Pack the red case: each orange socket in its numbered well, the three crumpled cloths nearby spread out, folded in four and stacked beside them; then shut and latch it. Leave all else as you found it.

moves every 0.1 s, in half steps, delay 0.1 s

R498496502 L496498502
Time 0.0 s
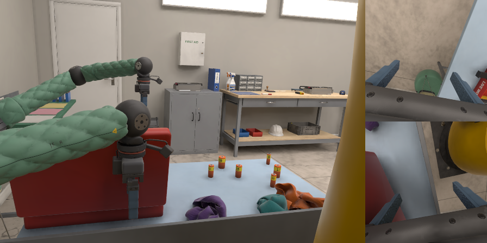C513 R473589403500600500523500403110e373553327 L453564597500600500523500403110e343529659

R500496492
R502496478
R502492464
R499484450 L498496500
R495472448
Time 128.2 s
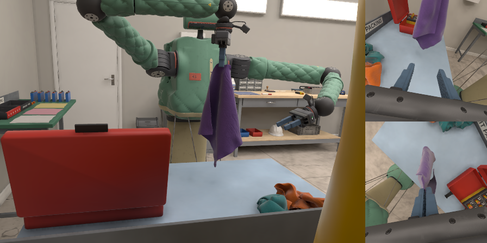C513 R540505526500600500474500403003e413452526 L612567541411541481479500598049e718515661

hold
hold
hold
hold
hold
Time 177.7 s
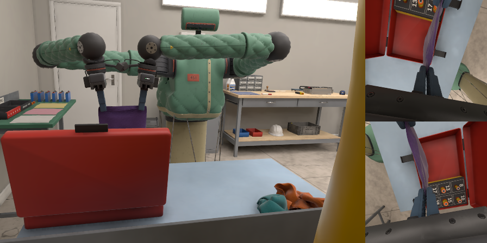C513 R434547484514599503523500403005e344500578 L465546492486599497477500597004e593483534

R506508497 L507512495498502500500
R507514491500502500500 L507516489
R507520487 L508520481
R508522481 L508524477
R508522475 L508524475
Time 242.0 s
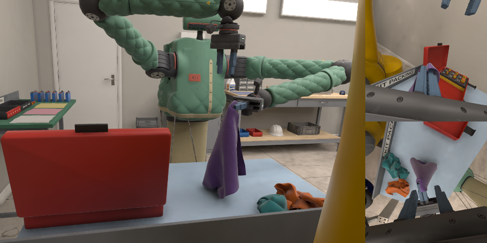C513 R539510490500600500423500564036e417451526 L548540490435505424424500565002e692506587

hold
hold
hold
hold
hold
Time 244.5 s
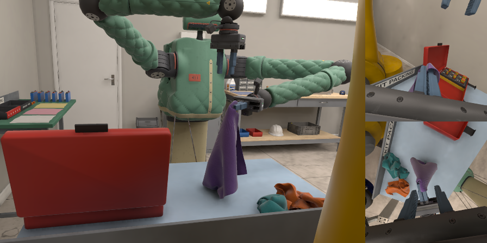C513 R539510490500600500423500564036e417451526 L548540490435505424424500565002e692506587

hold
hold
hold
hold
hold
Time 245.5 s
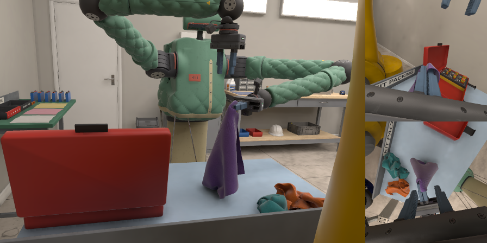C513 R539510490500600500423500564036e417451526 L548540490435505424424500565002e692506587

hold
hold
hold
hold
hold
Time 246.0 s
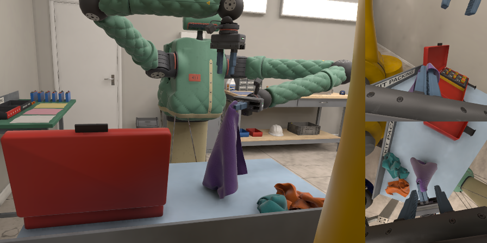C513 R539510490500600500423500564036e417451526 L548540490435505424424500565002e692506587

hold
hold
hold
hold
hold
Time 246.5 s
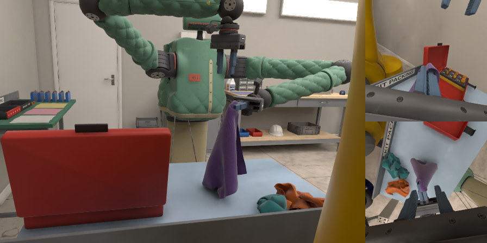C513 R539510490500600500423500564036e417451526 L548540490435505424424500565002e692506587

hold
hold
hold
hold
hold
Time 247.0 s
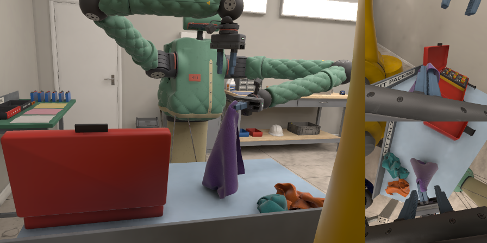C513 R539510490500600500423500564036e417451526 L548540490435505424424500565002e692506587

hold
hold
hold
R498496502500498500500 L500498504500504498500
R494496501500496500500 L499498506500506496500
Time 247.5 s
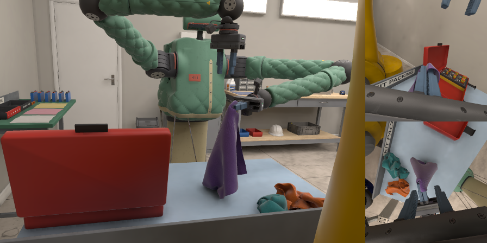C513 R539510490500600500422500563036e417451526 L548540490434505425425501567002e693505587

R488494503498492500500 L501496506502510496500
R482494502498488500500 L503496508503514494500e507488509
R476492502500482500500 L505494510505520492500e507478511
R470490499500478500500 L505496514507526489500e507484513
R466490499500476500500e482514502 L507496515507530487500e511500517
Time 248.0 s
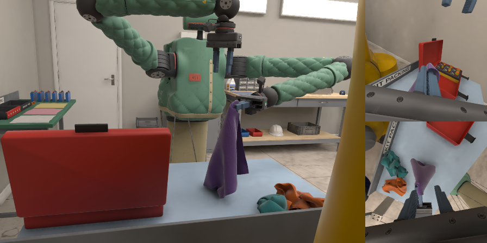C513 R533509490500600499414501550036e412452527 L549540493422514439438502579002e695499591

R464490499500474500500e482512502 L509498517507532487500
R464488499500472500500 L511496517507532487500
R464490499500472500500 L514498519509532487500
R466490501500472500500 L513496517509532487500
R466492501498470500500 L511494517507530485500
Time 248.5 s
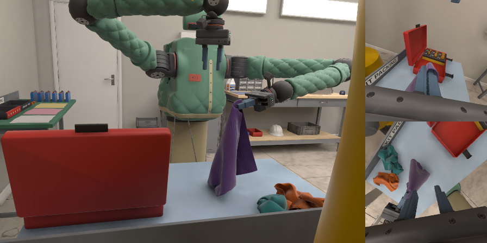C513 R524507489501600499404501528036e404455530 L553540496411527462462502592002e698505596

R466498501496472500500 L511492517507524485500
R468502503494472497500 L511492517507520485500
R471508506490472495500e475520506 L509490515506516482500
R473514508488470495500 L507486513506512480500
R475518510486470495500 L507484513506506478500
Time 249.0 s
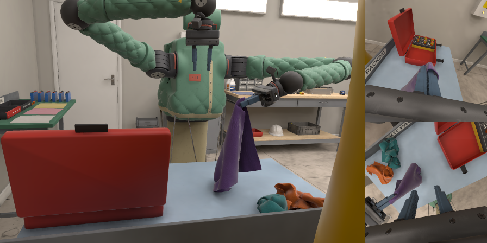C513 R516510490505600492400505498036e394460534 L556538500412544481479501598002e698498595

R477522510484470495500 L507484511506502478500
R477524508483470492500 L507482511506500478500
R479526508483470492500 L507482511504500478500
R479524510485470493500 L509482511504500478500e477436488
R481524512485470493500e464534519 L511482511504500476500e477438488
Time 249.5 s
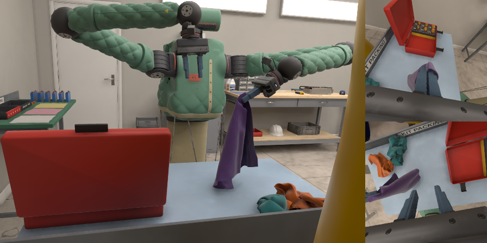C513 R511516491514597480404508472036e382469539 L558534502422560483479500598002e695480595

R481524512483470492500e462534521 L509482511506500476500e475444486
R481524512483468492500e462536521 L509482511506500478500e473448486
R481524510485468493500 L511482511504500478500
R481524510485470493500 L511482511504502476500
R483524513483470492500 L511482511504502478500
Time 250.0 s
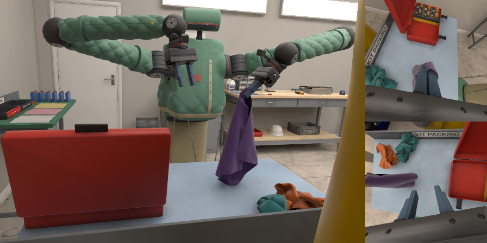C513 R505524494528592472418508444036e369479547 L561530504436576486479500598002e689463595

R483524513483470492500 L511482511504500478500
R483524513483470492500 L511480513506500478500
R485524515485470491500 L511480513506500478500e469456487
R486528517485472489500 L513480511504500478500e469456489
R490530519483474486500 L509476511504500478500e467458487
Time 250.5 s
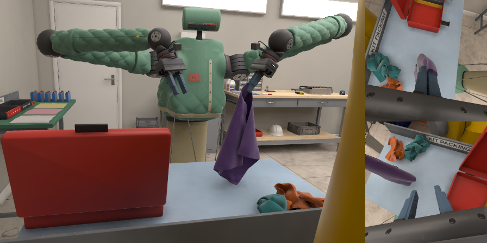C513 R500531497544584468437504422036e358489558 L564525507452587489479500598002e683450595

R496534522483478482500 L509474509504500480500e467462487
R502536524484480479500 L507474509504500480500e465464485
R506540527484484477500 L507472507504500480500e465466485
R509544531484486473500 L505470507504500480500e463466485
R511546533487488471500 L505470507506502482500e463468485
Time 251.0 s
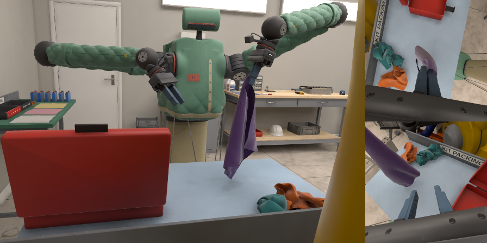C513 R500542503565568466452502412036e348501570 L565519508469595493479501598002e675439595

R511548533487488469500 L505468507506502482500
R511546533485488469500 L504468504504500482500
R511546535485488469500 L504466504504500482500
R511544535487488469500 L503468506504500482500
R511544533487488469500 L505468507504500482500e459468486
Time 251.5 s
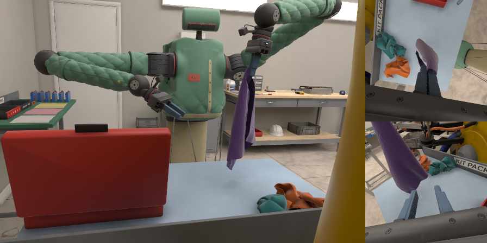C513 R503556511585541467463502407036e343510580 L565510509485599497479500598002e666429594

R513542531489490471500e505508490 L506470505503500484500e459470486
R511538529488492475500e510496477 L504472504503500484500
R510530527490492479500e514498475 L504478504503500488500
R510524523493494483500 L504482504501500490500
R510514519495494490500 L504488504
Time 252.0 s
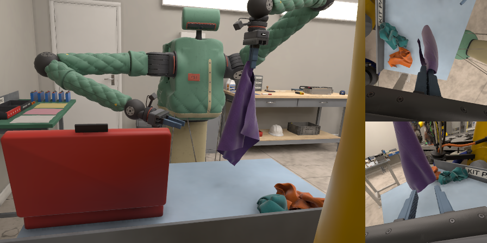C513 R504566518594518472471501404036e343511579 L566504509498600499479500598002e659422594

R507508511497496494500 L504488504500502496500
hold
hold
hold
hold
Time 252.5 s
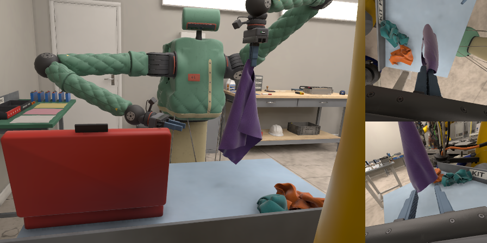C513 R505567519595515473473500404036e344512577 L566503509500600500479500598002e658421594

R504498504
R506498505 L504498504
R508496505 L506498505
hold
hold
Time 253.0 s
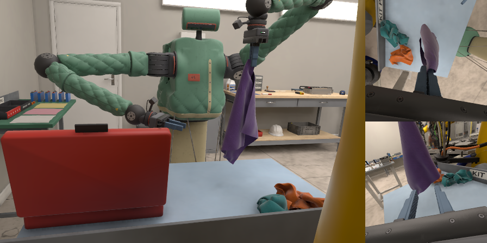C513 R505567519595515473473500404036e344512577 L567503509500600500479500598002e658421594

hold
hold
hold
hold
hold
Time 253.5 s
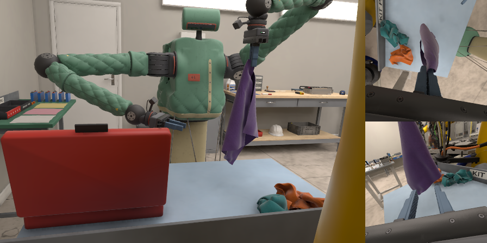C513 R505567519595515473473500404036e344512577 L567503509500600500479500598002e658421594

hold
hold
hold
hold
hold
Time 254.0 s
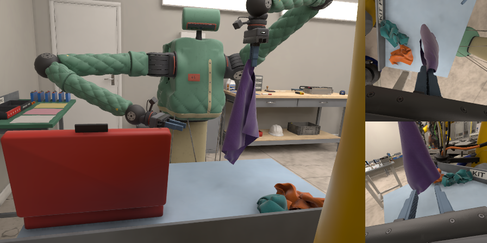C513 R505567519595515473473500404036e344512577 L567503509500600500479500598002e658421594

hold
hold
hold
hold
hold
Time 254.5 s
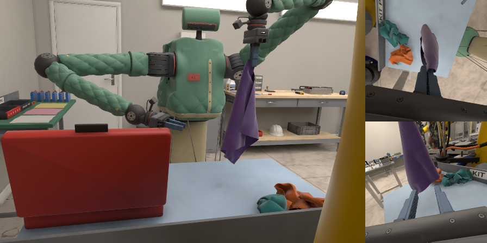C513 R505567519595515473473500404036e344512577 L567503509500600500479500598002e658421594

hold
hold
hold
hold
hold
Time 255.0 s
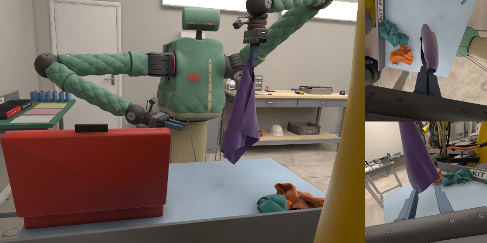C513 R505567519595515473473500404036e344512577 L567503509500600500479500598002e658421594

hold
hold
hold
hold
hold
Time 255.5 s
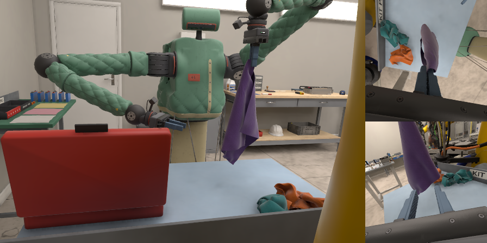C513 R505567519595515473473500404036e344512577 L567503509500600500479500598002e658421594

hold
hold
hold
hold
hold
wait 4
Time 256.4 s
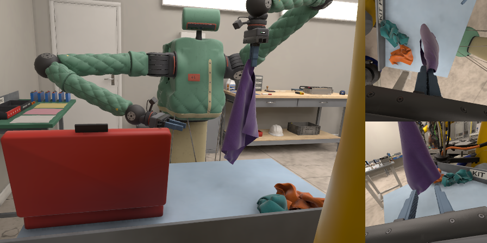C513 R505567519595515473473500404036e344512577 L567503509500600500479500598002e658421594

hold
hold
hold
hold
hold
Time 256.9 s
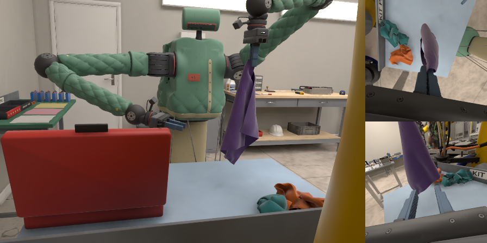C513 R505567519595515473473500404036e344512577 L567503509500600500479500598002e658421594

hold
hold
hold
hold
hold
L502496502500502496500
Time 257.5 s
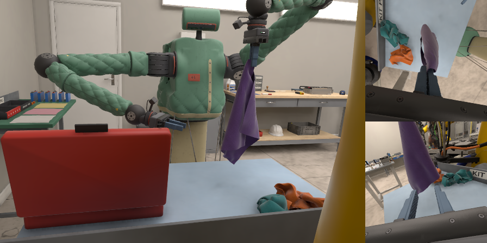C513 R505567519595515473473500404036e344512577 L567503509500600500479500598002e658421594

L502496502501506492500
L500496498499512486500
L498498496500518480500
L498496496500520474500e442482471
L501496494500520472500
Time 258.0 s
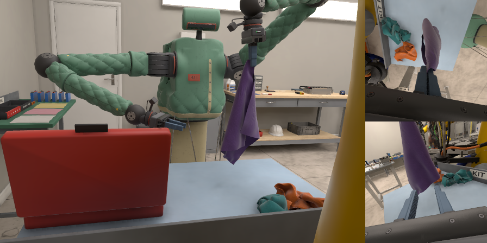C513 R505567519595515473473500404036e344512577 L566503508515599499492502600002e650417591

L499494494498522472500
L499494494498522474500
L501492494498524472500e440484475
L503494492500522472500e440484477
L501494492498522474500e444486479
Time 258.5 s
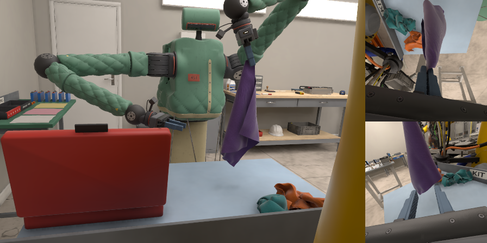C513 R505567519595515473473500404036e344512577 L566502505540591493513502599002e636411588

L499494492496524474500
L499494494492524475500
L500496496490524477500
L502496498490526477500
L500494498490526479500e462488497
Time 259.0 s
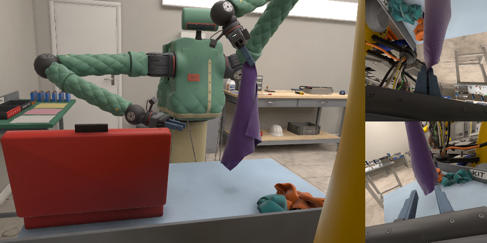C513 R505567519595515473473500404036e344512577 L565502503557578475538502593002e627407587

L500494496488526479500
L498494496488526479500
L496496496488526477500
L498494496488526479500
L498494496488524481500
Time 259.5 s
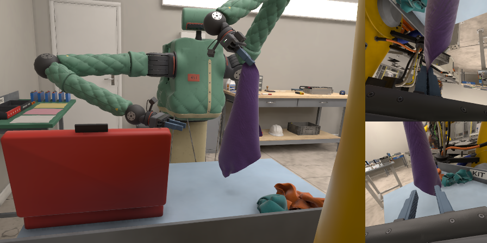C513 R505567519595515473473500404036e344512577 L564501501563563454558502582002e619402590

L500496498489522483500e470492495
L500496500493516485500
L500496502495510492500
hold
hold
